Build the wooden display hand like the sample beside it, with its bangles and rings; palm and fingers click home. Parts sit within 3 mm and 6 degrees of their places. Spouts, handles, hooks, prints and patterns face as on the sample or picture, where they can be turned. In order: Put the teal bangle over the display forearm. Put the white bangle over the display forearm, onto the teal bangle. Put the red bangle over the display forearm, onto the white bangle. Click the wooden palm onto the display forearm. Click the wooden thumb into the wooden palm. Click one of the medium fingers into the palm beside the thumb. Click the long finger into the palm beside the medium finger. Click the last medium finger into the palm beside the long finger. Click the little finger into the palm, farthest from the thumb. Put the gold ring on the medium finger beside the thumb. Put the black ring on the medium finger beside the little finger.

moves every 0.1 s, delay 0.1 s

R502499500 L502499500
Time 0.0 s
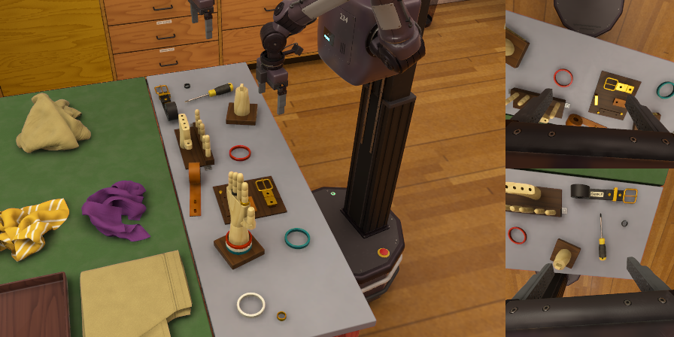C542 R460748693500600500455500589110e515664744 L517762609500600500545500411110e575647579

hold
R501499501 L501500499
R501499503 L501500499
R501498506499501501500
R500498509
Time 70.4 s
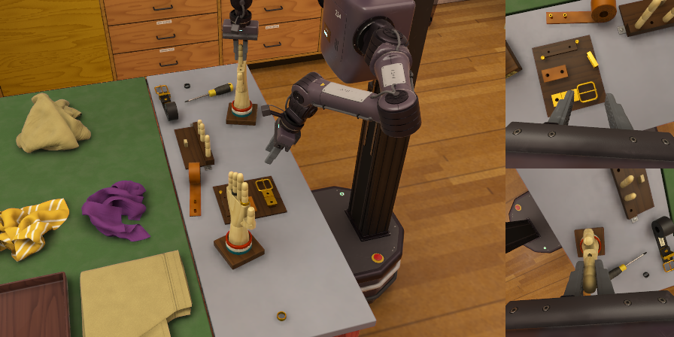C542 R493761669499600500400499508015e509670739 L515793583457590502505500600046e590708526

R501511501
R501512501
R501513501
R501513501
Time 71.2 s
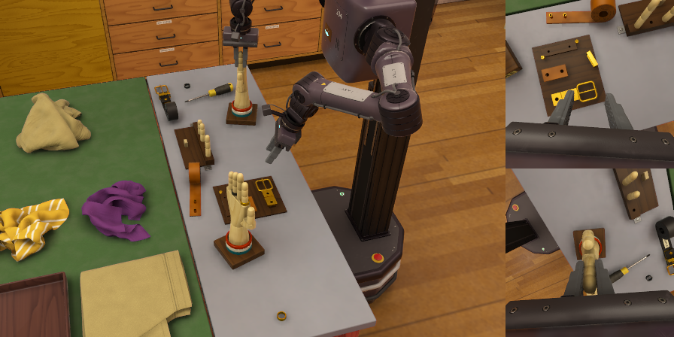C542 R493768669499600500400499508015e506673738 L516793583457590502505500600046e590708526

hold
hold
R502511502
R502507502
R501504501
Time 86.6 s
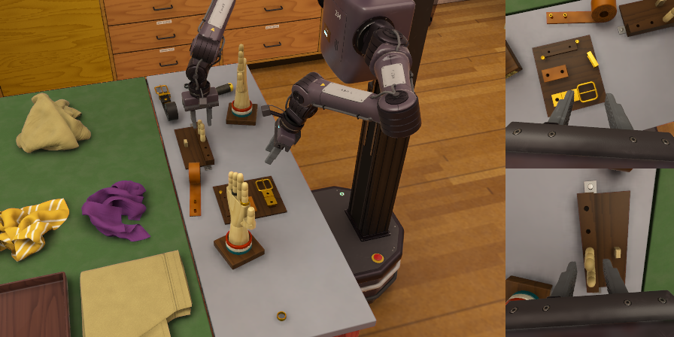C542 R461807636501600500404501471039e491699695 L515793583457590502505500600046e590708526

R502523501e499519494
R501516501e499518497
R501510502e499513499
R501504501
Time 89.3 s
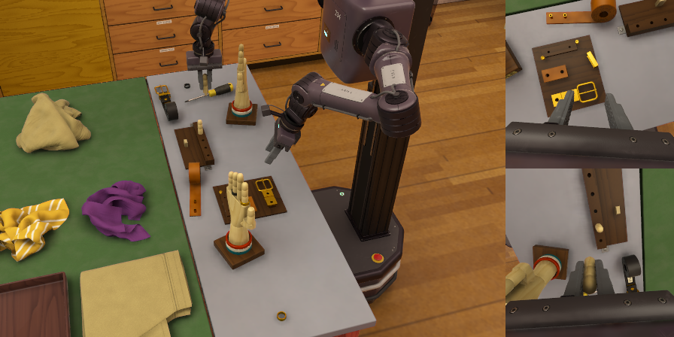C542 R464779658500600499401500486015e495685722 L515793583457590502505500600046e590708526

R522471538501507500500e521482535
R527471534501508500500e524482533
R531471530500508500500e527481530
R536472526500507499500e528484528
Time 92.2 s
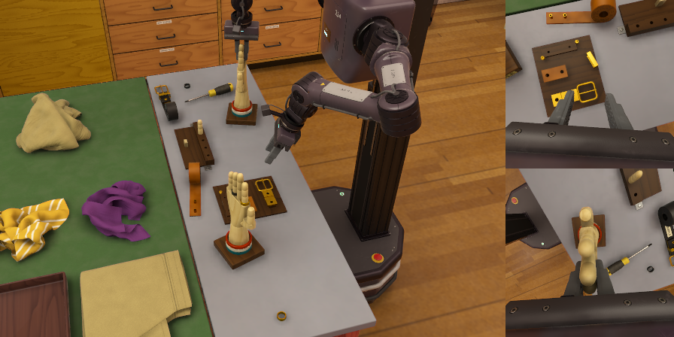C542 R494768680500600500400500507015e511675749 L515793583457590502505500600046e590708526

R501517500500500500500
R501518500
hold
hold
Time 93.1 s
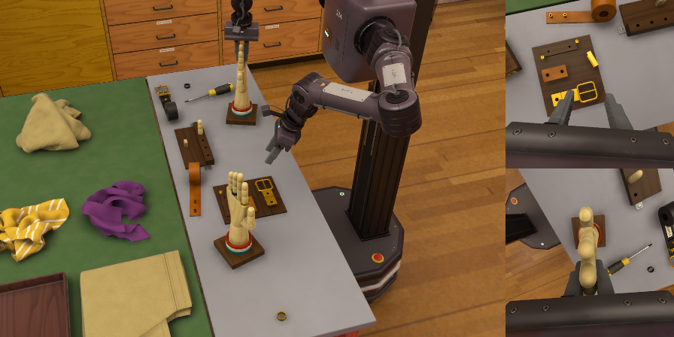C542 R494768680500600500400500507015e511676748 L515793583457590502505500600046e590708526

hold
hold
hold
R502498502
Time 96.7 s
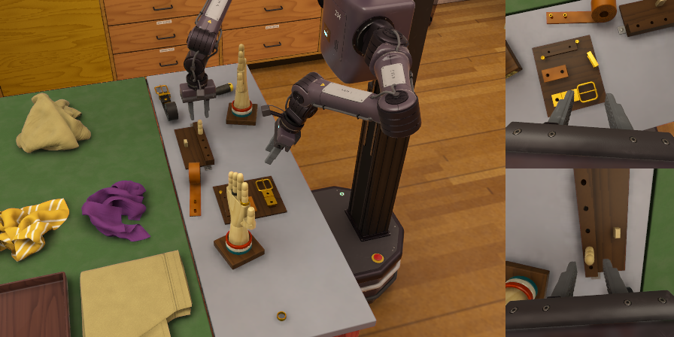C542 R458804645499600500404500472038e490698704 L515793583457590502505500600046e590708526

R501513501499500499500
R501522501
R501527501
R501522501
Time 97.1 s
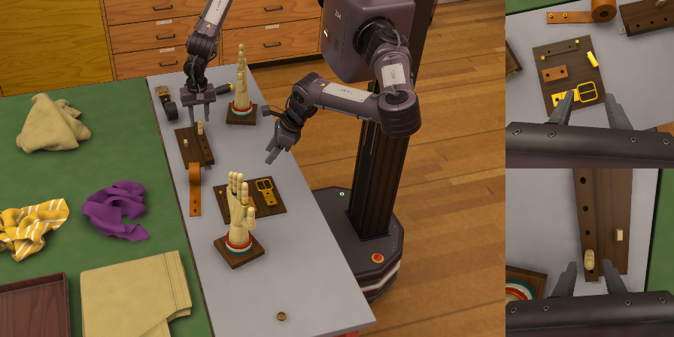C542 R458810645501600499404500472038e490702703 L515793583457590502505500600046e590708526

R501513501
R501505502
hold
hold
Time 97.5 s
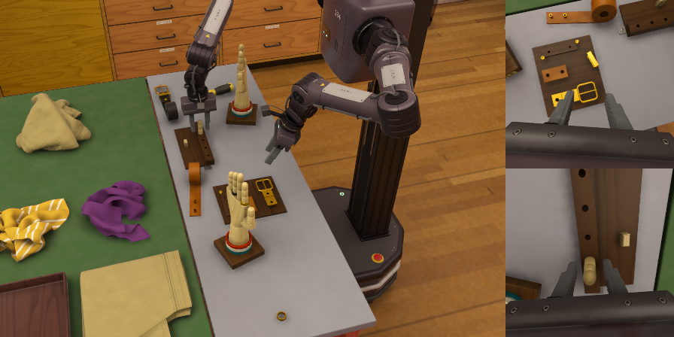C542 R459817645500600499404500472038e489707701 L515793583457590502505500600046e590708526

R501500501500500500461
hold
hold
hold
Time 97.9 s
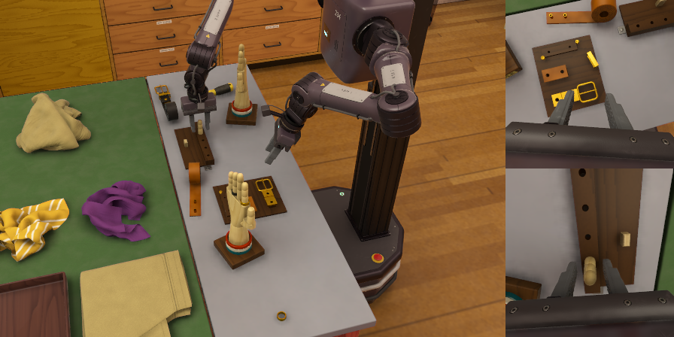C542 R459817645500600500404500472038e489707701 L515793583457590502505500600046e590708526

hold
hold
hold
hold
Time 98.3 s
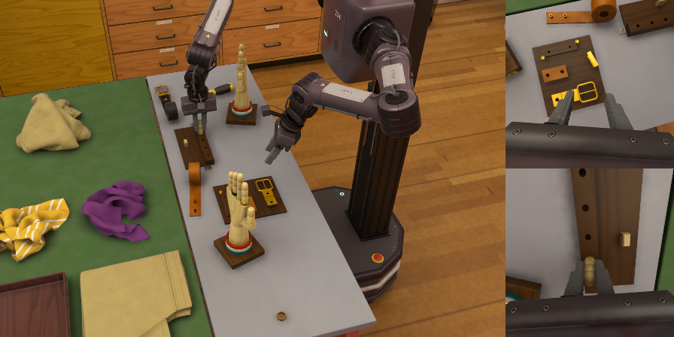C542 R459817645500600500404500472015e489707701 L515793583457590502505500600046e590708526

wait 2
R501492501
R501485501
R501477502
R501470502
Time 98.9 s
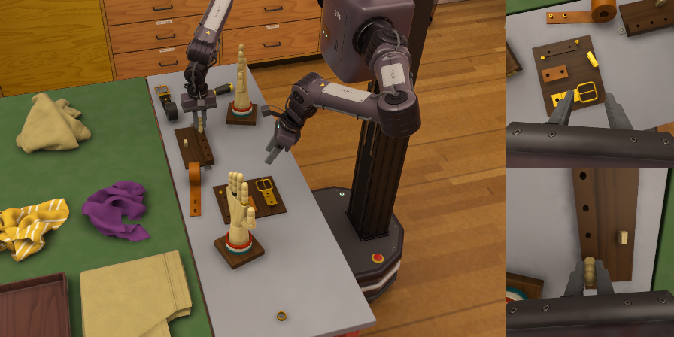C542 R459812645500600500404500472015e490705702 L515793583457590502505500600046e590708526

R501460504500501500500
R502453508500503500500
R504451516500505500500
R507454525500507500500
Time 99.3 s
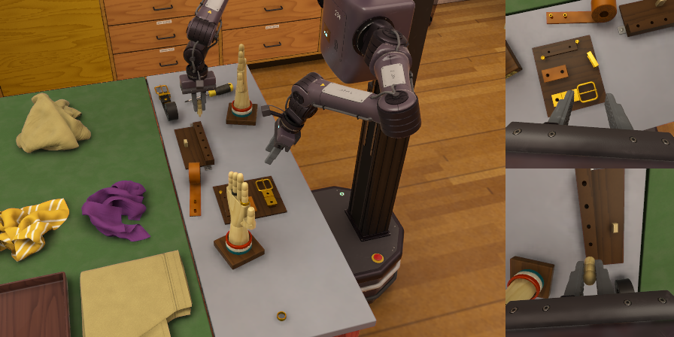C542 R459794648500600499403500475015e491696708 L515793583457590502505500600046e590708526

R509459534500508499500e510478533
R511466542501508499500e513481538
R514471545501508500500e515487542
R519474545500509500500e519489543
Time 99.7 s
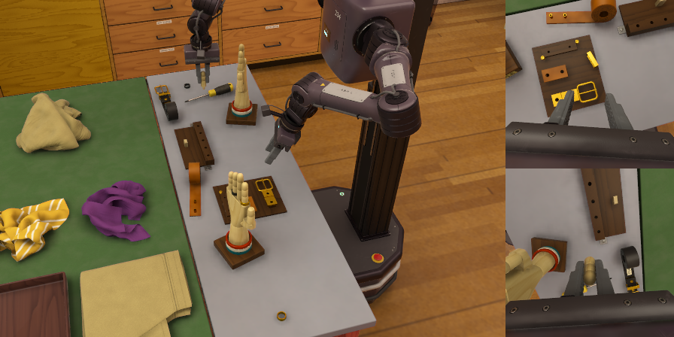C542 R463777664500600500401500487015e495686724 L515793583457590502505500600046e590708526

R525475541500509500500e524484539
R532475536500508499500e526485536
R539475530501508499500e528485532
R544476524501508500500e528488528
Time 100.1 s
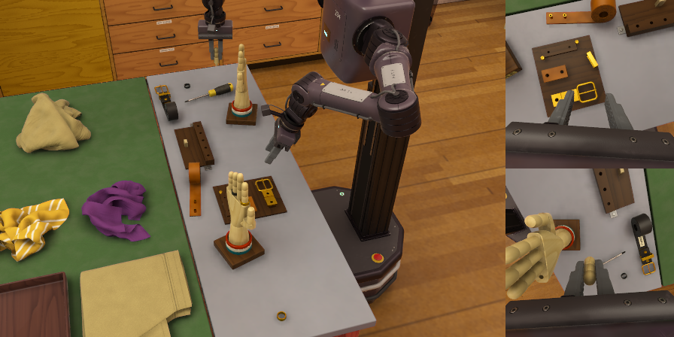C542 R474766681500600499400500500015e506680744 L515793583457590502505500600046e590708526

R544481516501506500500e526488522
R541488510500503499500e520492515
R528498501
R513506495
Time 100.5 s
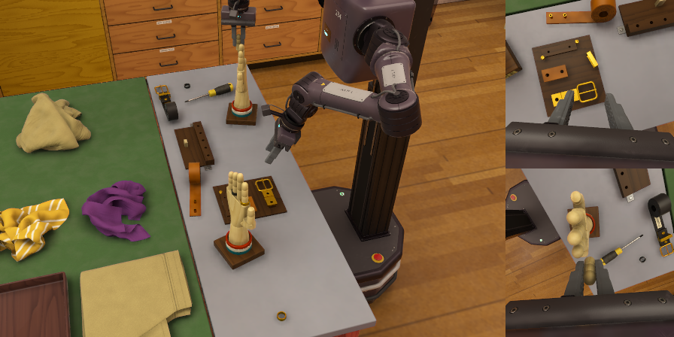C542 R492759687499600499400499507015e518675756 L515793583457590502505500600046e590708526

R504506495
hold
hold
hold
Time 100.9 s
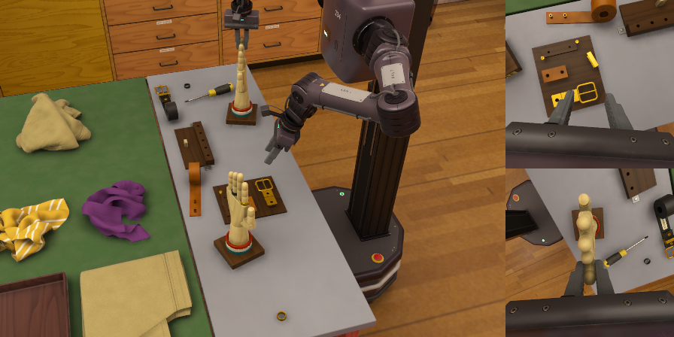C542 R494761686500600500400500507015e517675755 L515793583457590502505500600046e590708526

R502500501
hold
R501501500500501500500
R501502500
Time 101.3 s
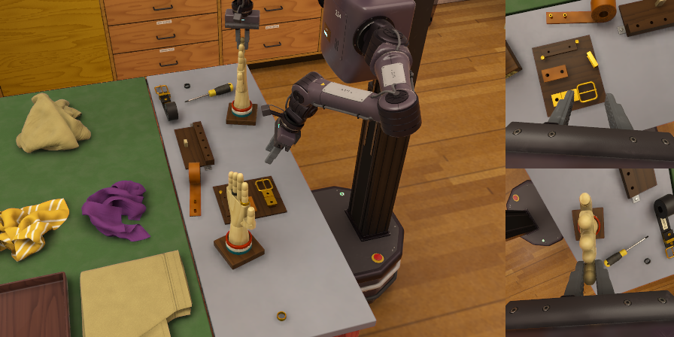C542 R494761686500600500400500507015e517675755 L515793583457590502505500600046e590708526

R502504501
R502507501
R501510501
R501512501
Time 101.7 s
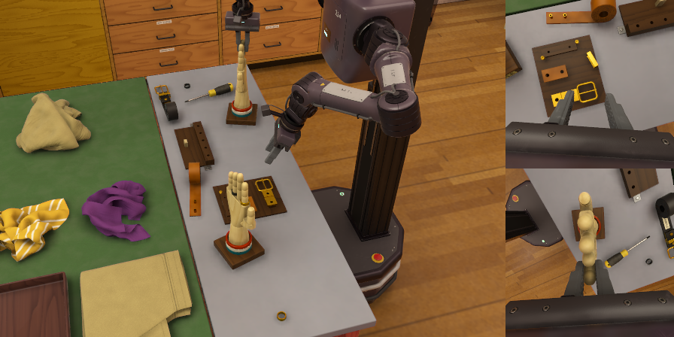C542 R495763686500600500400500508015e516676755 L515793583457590502505500600046e590708526

R501513500
R501514500
R501512501
R501514501
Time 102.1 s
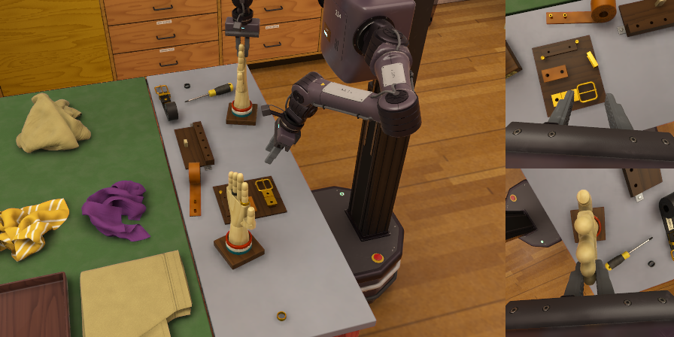C542 R494768686500600500400500508015e514678754 L515793583457590502505500600046e590708526

R501516501
hold
hold
hold
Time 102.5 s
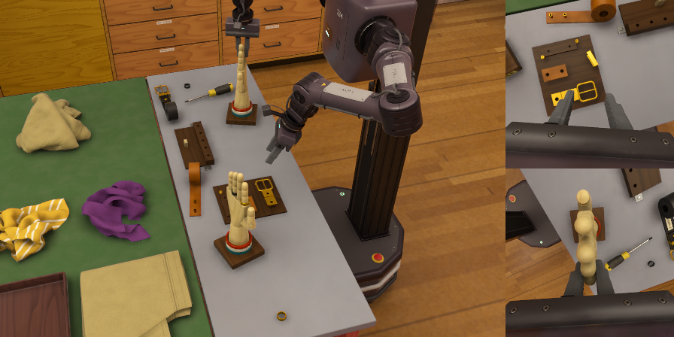C542 R494768686499600500400499508015e514678754 L516793583457590502505500600046e590708526

hold
R502511501
R502507501
R501504501e500497497
R502500501501500500519e500496497
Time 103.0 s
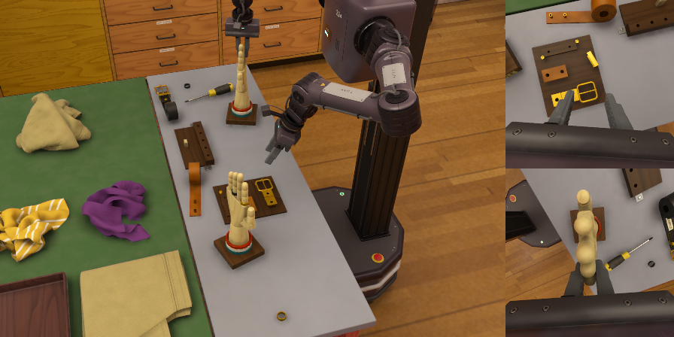C542 R494768686500600500400500508015e514678754 L515793583457590502505500600046e590708526

Re499498498
hold
hold
R501499501
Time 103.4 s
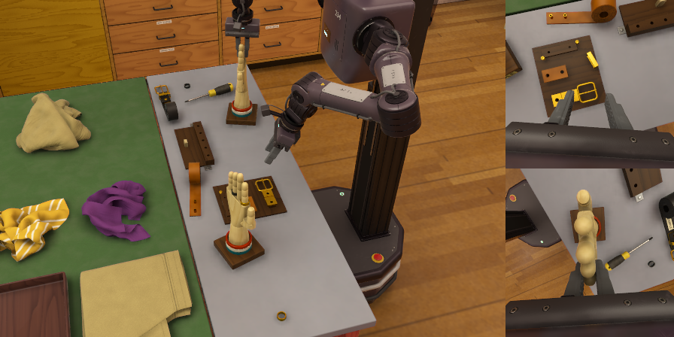C542 R494768686500600500400500508018e515678754 L515793583457590502505500600046e590708526

hold
R501498501500500500500
R501495503
R502490507
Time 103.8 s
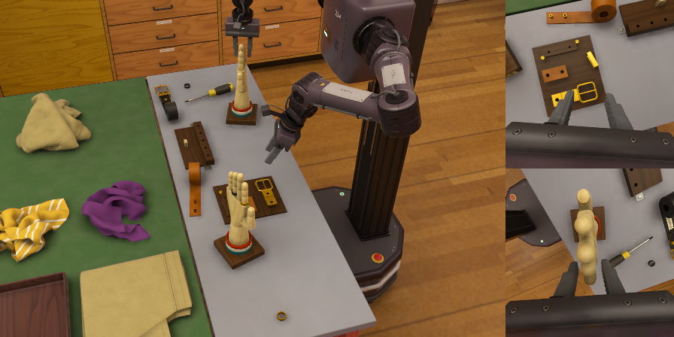C542 R494768686500600500400500508034e515677754 L515793583457590502505500600046e590708526

R502479511
R502470511
R501465497
R499465482e503472480
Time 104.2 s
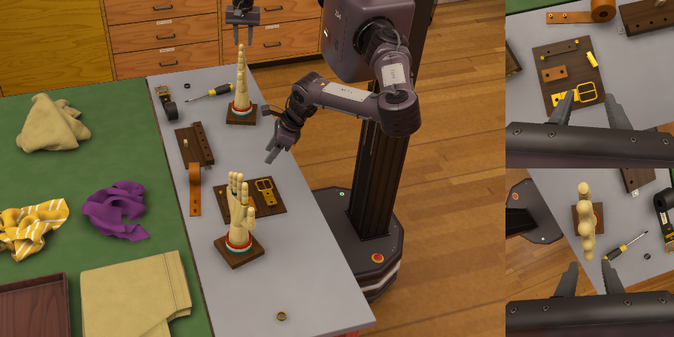C542 R495757689500600500400500508034e519677758 L515793583457590502505500600046e590708526

R498473471e500466470
R498484467500500500466e494475469
R499495475
R500502488
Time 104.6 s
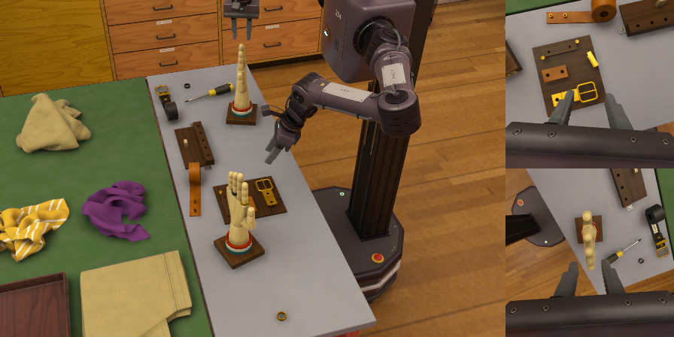C542 R494747677500600500400500508034e519665748 L515793583457590502505500600046e590708526

R500502497
R501501501
hold
hold
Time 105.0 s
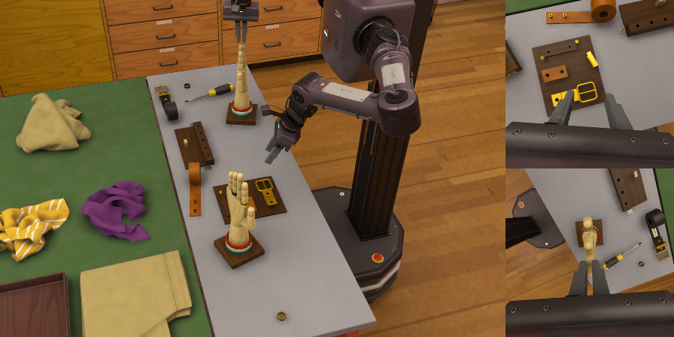C542 R494748675500600500400500508000e518664745 L515793583457590502505500600046e590708526

hold
hold
hold
R501504500
R501508500500500499500
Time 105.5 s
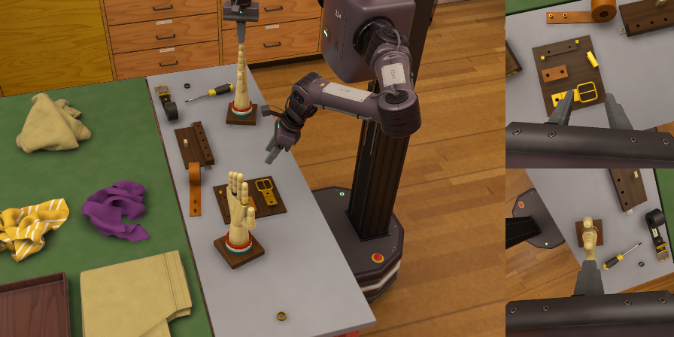C542 R494748675500600500400500508000e518665745 L515793583457590502505500600046e590708526

R501511501
R500512501
R501515501
R501519501
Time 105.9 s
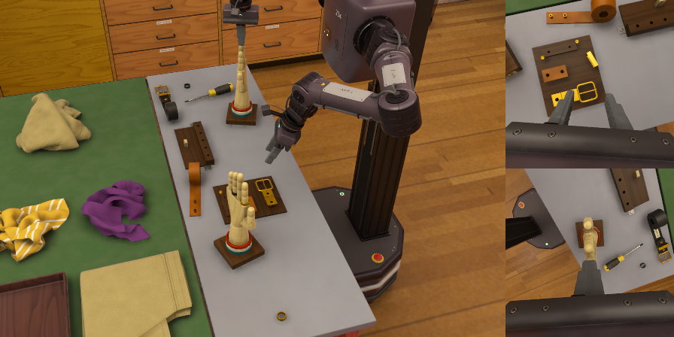C542 R494751675500600500400500508000e516665745 L515793583457590502505500600046e590708526

hold
hold
hold
hold
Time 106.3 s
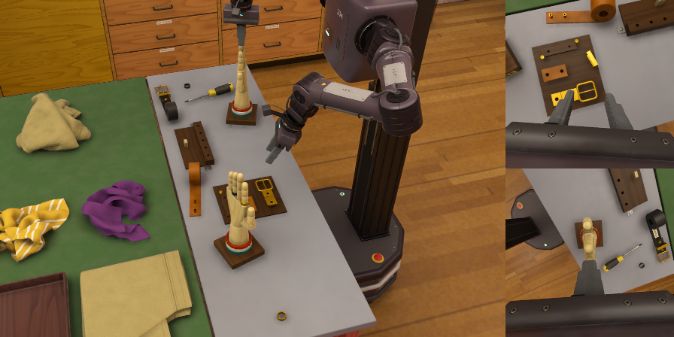C542 R494751674499600500400499508000e516666744 L516793583457590502505500600046e590708526

R501513502
R501507502
R501500501
R501494500e504496499
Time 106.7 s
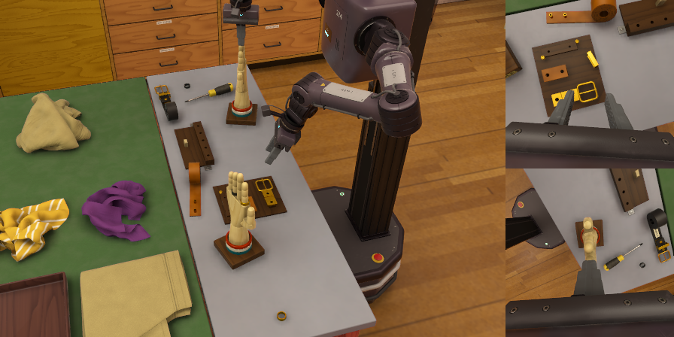C542 R494751675500600500400500508000e516666744 L515793583457590502505500600046e590708526

R501489498
R502487495
R501493488
R500502484
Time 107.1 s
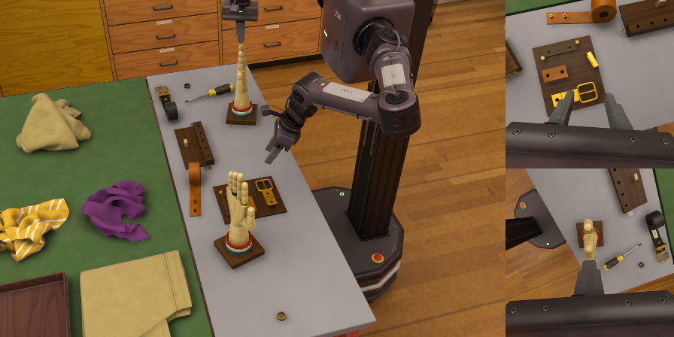C542 R493747672500600500400500508000e518664743 L515793583457590502505500600046e590708526

R499512489
R500519496
R501520501
R501517502
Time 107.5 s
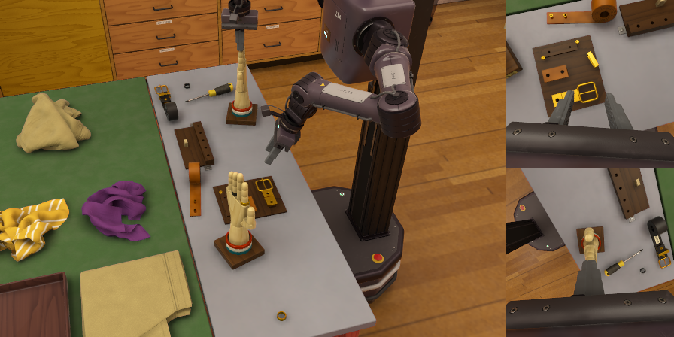C542 R493753668501600500400501508000e514664739 L515793583457590502505500600046e590708526

R502514502e495503497
R502518502
R502519502
hold
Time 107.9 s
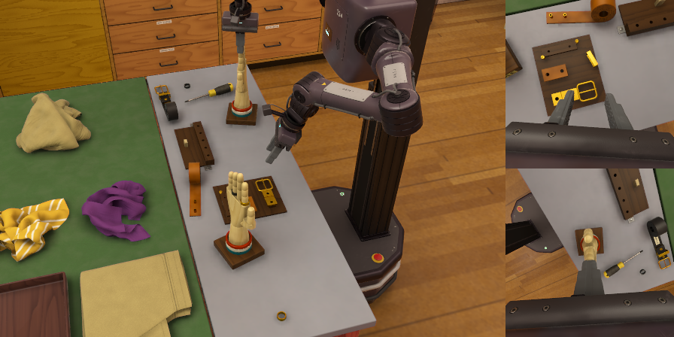C542 R493754668499600500400499508000e513665738 L516793583457590502505500600046e590708526

hold
hold
R502513503
R502507503
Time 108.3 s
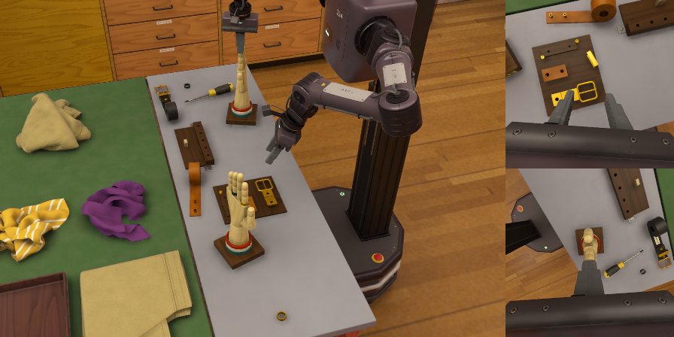C542 R493754668500600500400500508000e513665738 L516793583457590502505500600046e590708526

R502500502
R502494501
R502489498
R502487494
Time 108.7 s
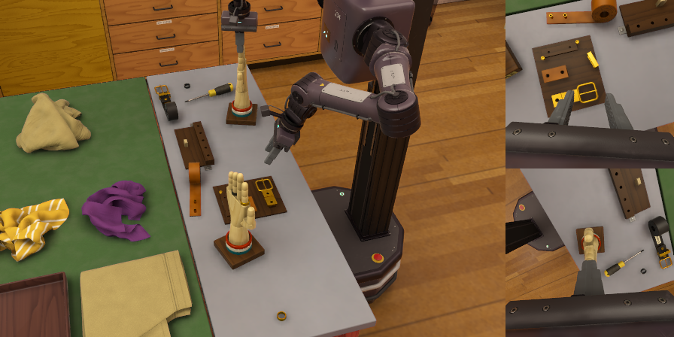C542 R493753668501600500400501508000e513665738 L515793583457590502505500600046e590708526

R500495489
R499506487
R499515491e492502488
R500521498e493505493
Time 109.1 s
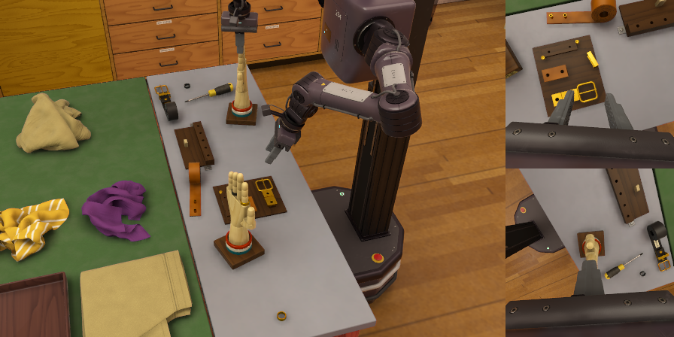C542 R493752663501600500400501508000e512664734 L515793583457590502505500600046e590708526

R502524502
R502524503
R501523502
R501523502
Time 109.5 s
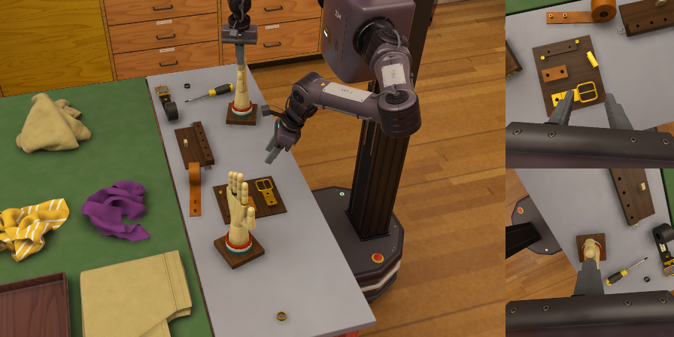C542 R493763663501600500400501508000e508667732 L515793583457590502505500600046e590708526

R501521502
R501518501
R501515501
R501518503e494505494
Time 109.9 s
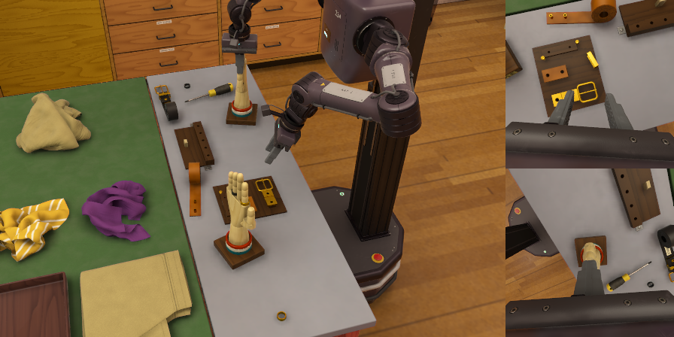C542 R493770663500600499400500508000e505671731 L515793583457590502505500600046e590708526

R501519504
hold
hold
hold
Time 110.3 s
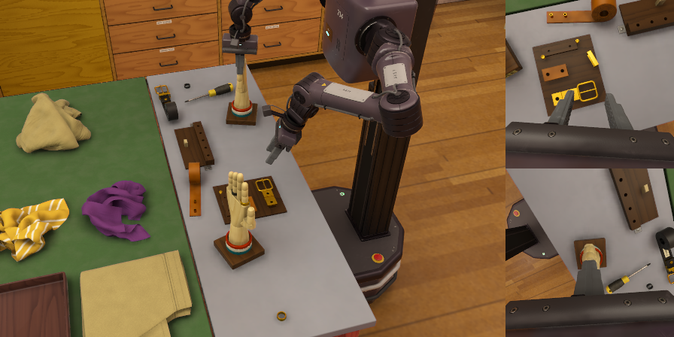C542 R493770662499600498400499508000e505670731 L516793583457590502505500600046e590708526

R501513507
R501507507
R501500505502500499500
R501494503 L501499500
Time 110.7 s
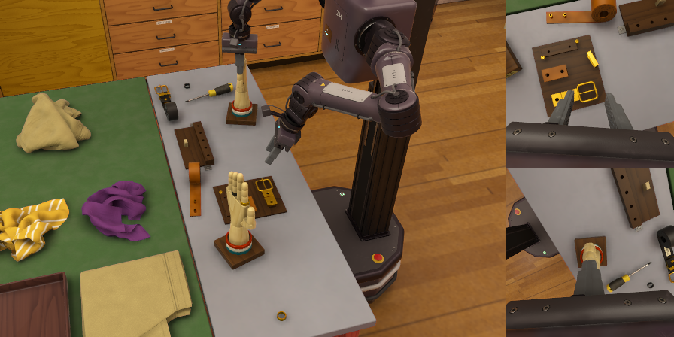C542 R493770663500600499400500508000e505671731 L515793583457590502505500600046e590708526

R501488501 L503499494
R500485501 L507500486
R486489502 L511503473
R469495502 L513506461
